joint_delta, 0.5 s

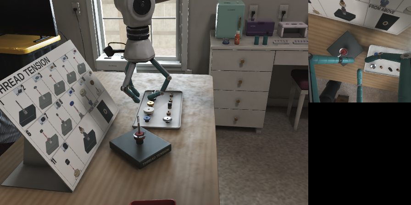R joints 80 33 -90 78 -98 83 -37, 585 -111 109, 0 0 -100, -14 -99 0, 33, tips 0 -23 167, 20 11 167, -20 11 168. Torso joints 470. Base. Camera 300 582 494, 30 -84 -45, -95 -32 -3

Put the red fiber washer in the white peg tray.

R491429504496485508754499t500500500i500500500m500500500 B500500500
